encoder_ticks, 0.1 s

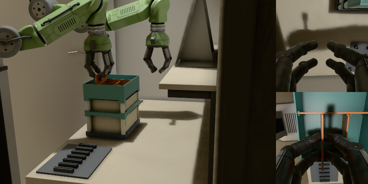R joints -31 -19 60 77 121 153 152, 396 20 219, 0 10 -99, 100 -4 0, 0, tips 18 -5 146, 18 7 146, -18 6 146, -18 -6 145. L joints 3 7 55 45 128 137 121, 568 226 210, 0 0 -100, -100 7 0, 15, tips 19 16 146, 18 -15 146, -18 -16 146, -18 16 146. Torso joints 814. Base. Camera 794 -1053 447, -23 94 -25, 97 23 -2
1691,1827,2733,2929,3424,3791,3776,0,18,-5,146,18,7,146,-18,6,146,-18,-6,145,2086,2124,2679,2561,3509,3604,3422,15,19,16,146,18,-15,146,-18,-16,146,-18,16,146,814,0,0,2048

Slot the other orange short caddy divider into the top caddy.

1696,1838,2725,2920,3428,3786,3774,0,18,20,129,18,-31,118,-18,-30,121,-18,29,122,2086,2125,2677,2560,3509,3603,3423,15,19,16,146,18,-15,146,-18,-16,147,-18,15,146,814,0,0,2048
